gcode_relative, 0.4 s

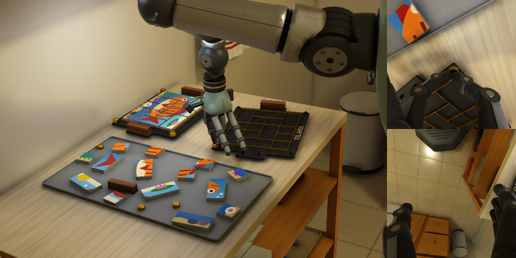R 403 71 1057, 0 0 -100, 0 100 0, 126, tips 0 -75 145, 23 74 147, 0 74 147, -23 74 147. L 322 537 891, 1 1 -100, 74 67 2, 0, tips 0 9 144, 23 -102 130, 0 -7 147, -23 -102 130. Base. Camera -1057 203 1632, 86 25 -45, 25 -97 -6

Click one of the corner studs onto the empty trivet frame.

T1 G91 G1 X0.6 Y0.7 Z-0.3
T2 G91 G1 X0.7 Y1.1 Z14.6
T2 M100 (thumb) 0.0 -20.3 -15.9
T2 M100 (index) 0.0 8.4 7.2
T2 M100 (middle) 0.0 26.5 -29.6
T2 M100 (ring) 0.0 8.4 7.2
